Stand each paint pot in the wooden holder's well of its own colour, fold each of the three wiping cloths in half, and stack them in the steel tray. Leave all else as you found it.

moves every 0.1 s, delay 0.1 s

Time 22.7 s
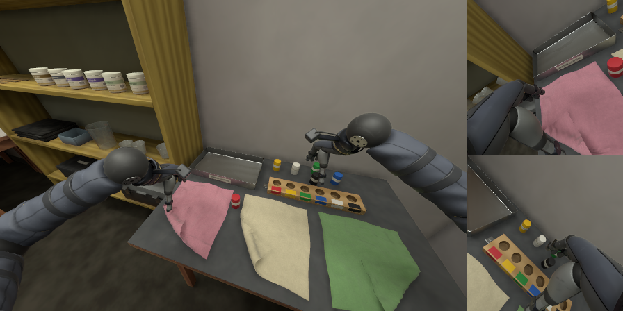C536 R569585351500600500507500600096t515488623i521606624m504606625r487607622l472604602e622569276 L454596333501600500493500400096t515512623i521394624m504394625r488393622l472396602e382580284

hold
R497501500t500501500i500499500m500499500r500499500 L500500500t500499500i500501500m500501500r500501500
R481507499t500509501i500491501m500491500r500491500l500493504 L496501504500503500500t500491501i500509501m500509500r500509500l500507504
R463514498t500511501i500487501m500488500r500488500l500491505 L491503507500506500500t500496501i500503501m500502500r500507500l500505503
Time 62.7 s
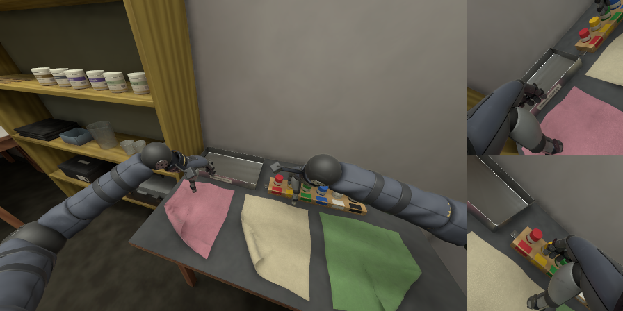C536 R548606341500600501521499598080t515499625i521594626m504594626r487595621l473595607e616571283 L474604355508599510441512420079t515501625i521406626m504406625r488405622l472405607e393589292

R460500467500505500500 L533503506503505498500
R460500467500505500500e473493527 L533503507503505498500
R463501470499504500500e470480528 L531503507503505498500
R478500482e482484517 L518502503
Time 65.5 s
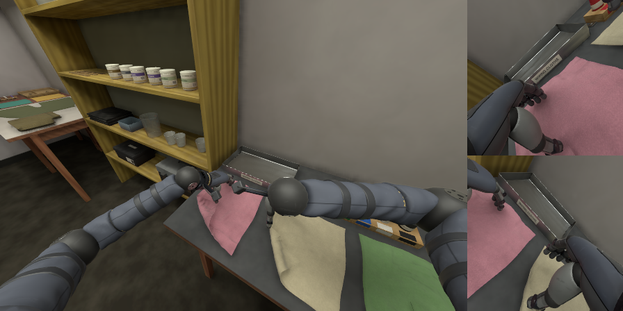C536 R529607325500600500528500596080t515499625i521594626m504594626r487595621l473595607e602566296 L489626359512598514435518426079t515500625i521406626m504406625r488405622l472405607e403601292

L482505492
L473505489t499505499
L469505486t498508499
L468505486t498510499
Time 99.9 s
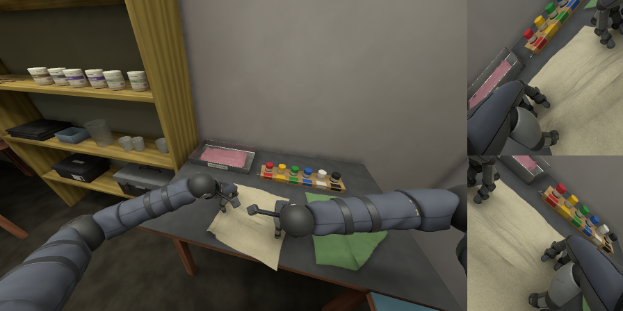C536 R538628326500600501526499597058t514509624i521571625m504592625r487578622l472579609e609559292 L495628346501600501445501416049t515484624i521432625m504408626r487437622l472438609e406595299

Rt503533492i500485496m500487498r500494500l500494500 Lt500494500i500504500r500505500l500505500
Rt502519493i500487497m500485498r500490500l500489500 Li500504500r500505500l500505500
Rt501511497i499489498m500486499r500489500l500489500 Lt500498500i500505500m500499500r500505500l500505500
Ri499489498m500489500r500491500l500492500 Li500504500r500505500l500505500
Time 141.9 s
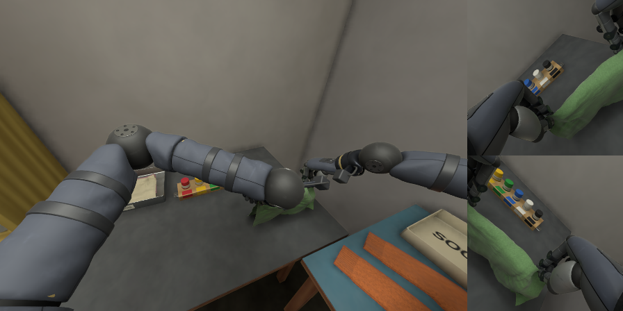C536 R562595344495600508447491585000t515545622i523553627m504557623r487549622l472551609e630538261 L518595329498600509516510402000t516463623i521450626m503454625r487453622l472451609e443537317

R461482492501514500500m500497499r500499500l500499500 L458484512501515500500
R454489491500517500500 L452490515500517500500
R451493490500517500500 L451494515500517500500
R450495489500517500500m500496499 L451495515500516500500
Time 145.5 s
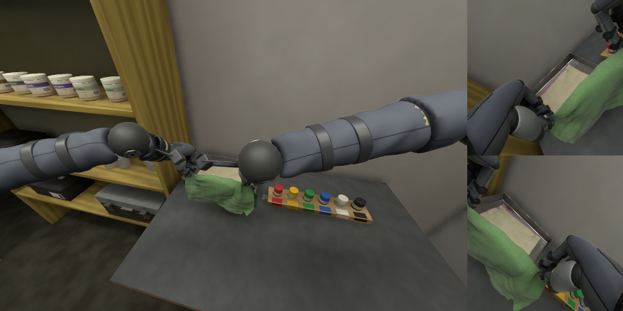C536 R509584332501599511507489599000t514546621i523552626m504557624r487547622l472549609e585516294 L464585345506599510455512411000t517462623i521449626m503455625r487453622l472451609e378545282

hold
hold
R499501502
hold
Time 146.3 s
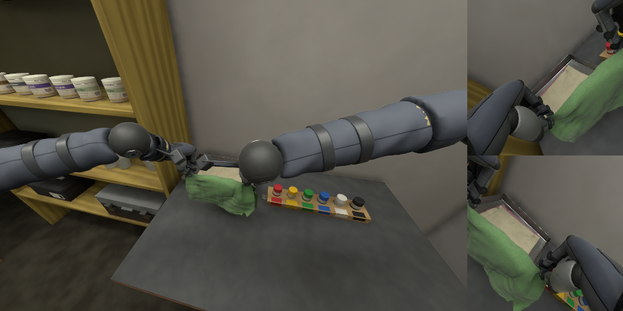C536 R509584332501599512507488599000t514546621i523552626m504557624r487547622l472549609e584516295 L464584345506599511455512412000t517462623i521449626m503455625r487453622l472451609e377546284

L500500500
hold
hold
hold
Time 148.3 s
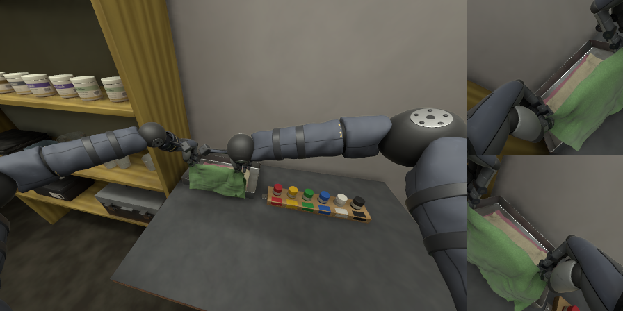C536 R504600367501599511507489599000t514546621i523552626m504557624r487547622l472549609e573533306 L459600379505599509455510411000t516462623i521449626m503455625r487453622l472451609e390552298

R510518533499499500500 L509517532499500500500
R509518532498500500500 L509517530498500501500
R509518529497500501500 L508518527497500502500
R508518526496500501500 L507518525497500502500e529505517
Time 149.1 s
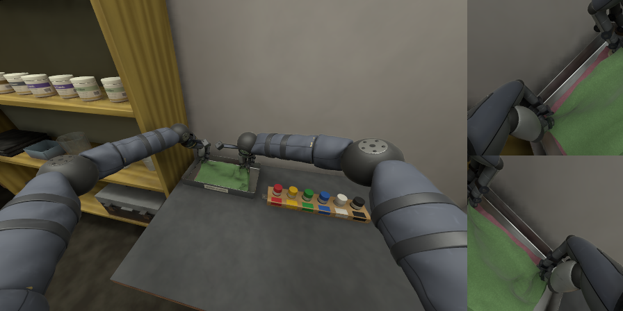C536 R510615389500600502506498600000t514546621i523552626m504558624r487547622l472549609e566547310 L465615402501600502455502411000t516462623i521449626m503455625r487453622l472451609e411559312

R503508508499500500500 L502508507
L500502502
R500499500
hold
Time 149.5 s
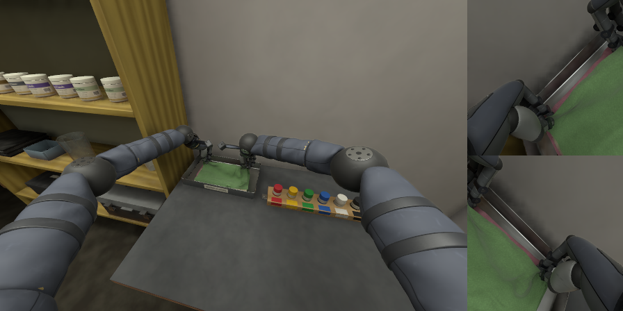C536 R511619393500600500506500600000t514546621i523552626m504558624r487547622l472549609e563551310 L466619405501600500455500411000t517462623i521449626m503455625r487453622l472451609e417561314

hold
hold
Rt505523488 L500499500
R500498499t504514493i496486494m500501499r499507501l498506501 L500498500t501481492i499512495m502500498r499493502l498495502
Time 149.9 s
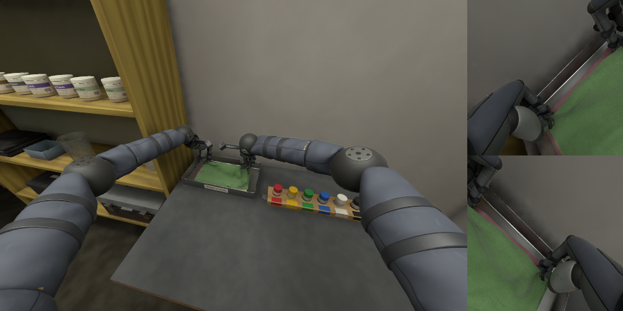C536 R511619393500600500506500600000t514546621i523552626m504558624r487547622l472549609e563551310 L466619405501600500455500411000t517462623i521449626m503455625r487453622l472451609e417561314

Rt502487503i499512502m500515502r498525503l496521503 L500498500t499507502i501487502m499480503r498475503l495478504
R501498501t502459504i499536501m500527502r499541501l499540499 L500499501t498531503i500467502m499457503r499458501l500466502
R502499504501500500500t504452504i500538500m500531502r499537499 L501500504501500500500t498539502i499461500m501457501l502463496
R502500507502500500500t501463500i499526498m500521500r502523497l502521496 L503500507502500499500t499532500i499471499m502473498r502480498
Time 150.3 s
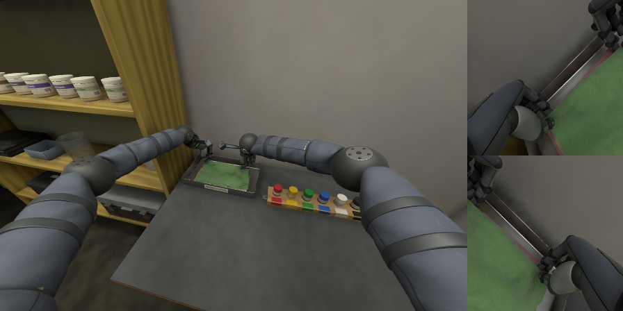C536 R511618393500600500507500600018t514535624i522564628m504571626r486570625l468570612e563551310 L466618405500600500455500411017t516469625i522438628m502435628r486430625l468430613e417561314

R502501508503500500500t500484498i499513497m500512499r502511498l502511496 L503500508502500499500i500484497m502488497r502490498l502488496
R502498508503500500500l502507498 L503498508503500499500r501494498
R502491506505500500500 L503491506504500498500l500494498
R501483503506500499500 L500484503505500497500i500499500
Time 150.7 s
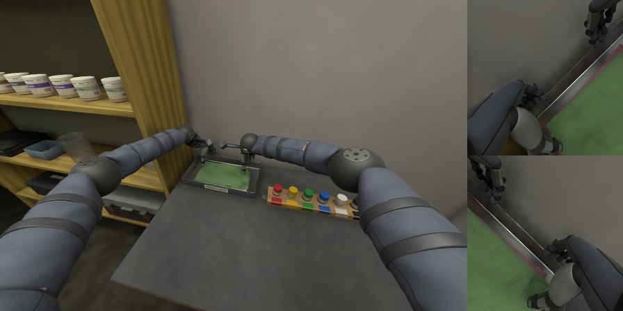C536 R512618397500600505507495600079t515499624i521593625m504594625r488595622l472595607e563551310 L467618409502600504455505411079t515501625i521406625m504406625r488406622l473409609e420562315

R498477493507500499500 L497477493506500497500
R494473481507500500500 L494473481506500497500l500498499
R491476466 L490476466504500498500e455482480
R488482454 L488482454e454484476
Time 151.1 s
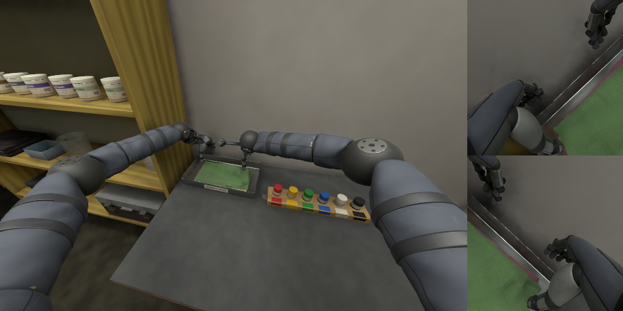C536 R510608392501599515507485599080t515499624i521594625m504594625r488595622l472596607e569541308 L466608404506599513456514411080t515501625i521406626m504406625r487405622l473406607e405556309

R486485450e508486497 L486486450499500500500e457487473
R486486450e507477493 L486486450e463489471
R486486450498500500500 L486486450
R486485450 L486485450498500500500
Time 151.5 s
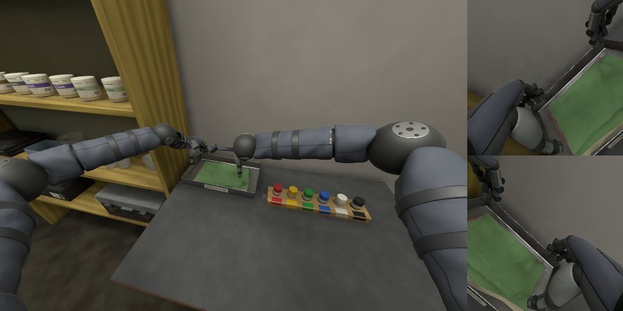C536 R505601370501599515507485599080t515499624i521594625m504594625r488595622l472596607e573531305 L460601383506599513456515412080t515501625i521406626m504406625r487406622l473407608e387552296

R486486449 L486486449
R486485450498500500500 L486485450
R486486450 L486486450498501501500
R486487453 L487487454e480494468
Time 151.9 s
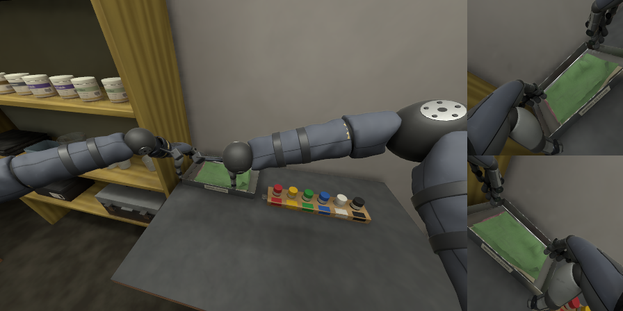C536 R499595348500599514507486599080t515499624i521594625m504594625r488595622l472596607e572524303 L454595360506599512456514411080t515501625i521406626m504406625r487406622l473407608e375551281

R491492471 L492492472e488496480
R497497490 L497497491
R500501500498500500500
L501501502
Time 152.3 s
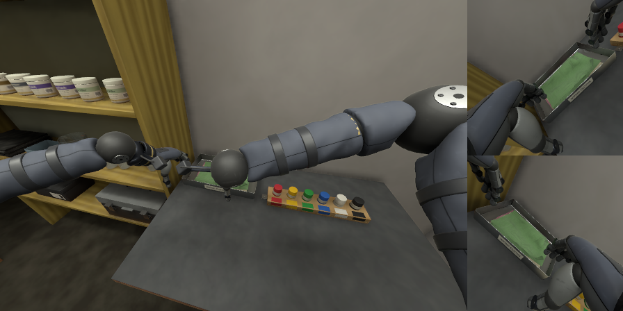C536 R496592338501599513507487599080t515499624i521594625m504594625r488595622l472596607e571521302 L451592350506599511455513412080t515501625i521406626m504406625r487406622l473407608e372550276

hold
hold
hold
R500500500
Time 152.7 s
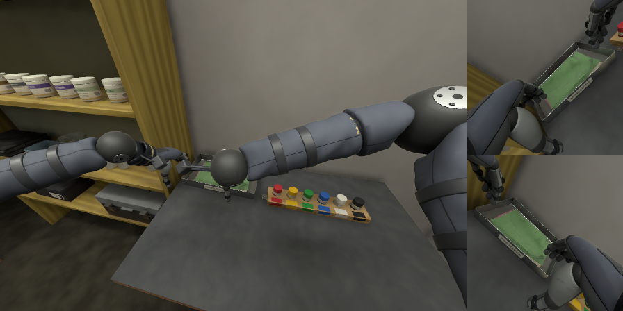C536 R496592338501599512507488599080t515499624i521594625m504594625r488595622l472596607e571521302 L451592350506599511455512412080t515501625i521406626m504406625r487406622l473407608e372550276

R500499500 L500499500
L500499499
hold
hold
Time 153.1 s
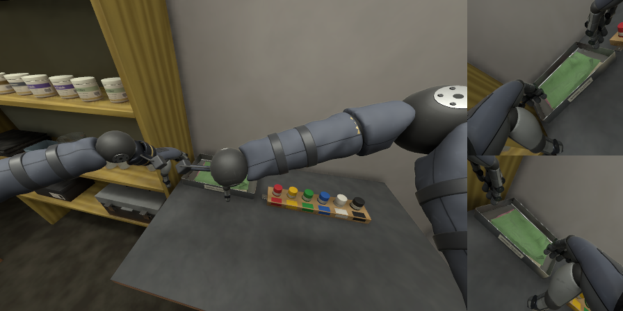C536 R496592338501599512507488599080t515499624i521594625m504594625r488595622l472596607e571521302 L451592350506599511455512412080t515501625i521406626m504406625r487406622l473407608e372550276

hold
hold
hold
hold
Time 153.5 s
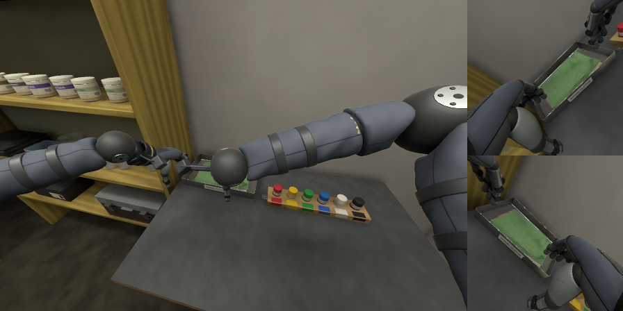C536 R496592338501599512507488599080t515499624i521594625m504594625r488595622l472596607e571521302 L451592350506599511455512412080t515501625i521406626m504406625r487406622l473407608e372550276

hold
hold
hold
hold
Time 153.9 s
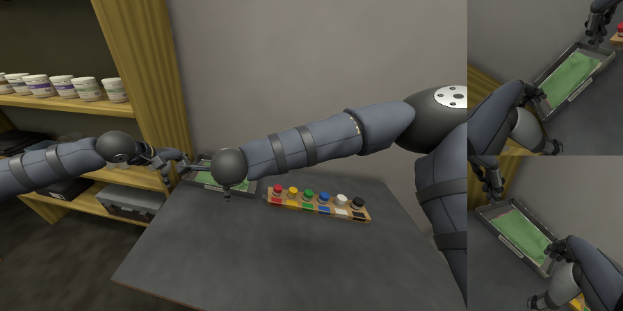C536 R496592338501599512507488599080t515499624i521594625m504594625r488595622l472596607e571521302 L451592350506599511455512412080t515501625i521406626m504406625r487406622l473407608e372550276

done
